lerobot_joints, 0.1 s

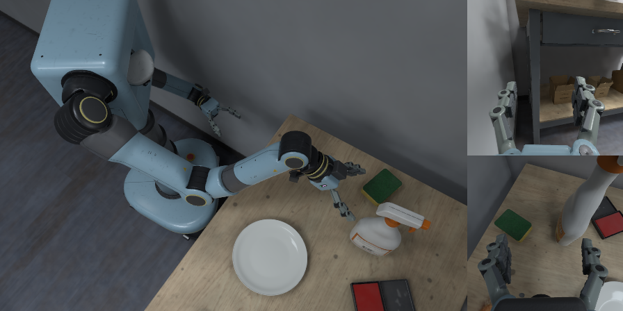R joints 42 14 95 0 -90 9, 672 -379 1027, 68 -24 -69, -27 -96 7, 104. L joints -17 -1 69 121 -62 39, 318 59 679, 66 -75 6, -75 -66 -1, 86. Torso joints 424. Camera 443 -689 1903, -8 44 -89, 100 0 -9
{"right_j1.pos": 42.2, "right_j2.pos": 13.8, "right_j3.pos": 94.6, "right_j4.pos": -0.2, "right_j5.pos": -89.9, "right_j6.pos": 9.4, "right_grip.pos": 100, "left_j1.pos": -17.0, "left_j2.pos": -1.2, "left_j3.pos": 69.4, "left_j4.pos": 121.3, "left_j5.pos": -62.2, "left_j6.pos": 39.3, "left_grip.pos": 83, "t1.pos": 423.6}

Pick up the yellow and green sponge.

{"right_j1.pos": 46.7, "right_j2.pos": 12.1, "right_j3.pos": 88.9, "right_j4.pos": 4.9, "right_j5.pos": -92.7, "right_j6.pos": 3.6, "right_grip.pos": 100, "left_j1.pos": -17.0, "left_j2.pos": -1.2, "left_j3.pos": 69.5, "left_j4.pos": 121.2, "left_j5.pos": -62.2, "left_j6.pos": 39.4, "left_grip.pos": 83, "t1.pos": 423.6}
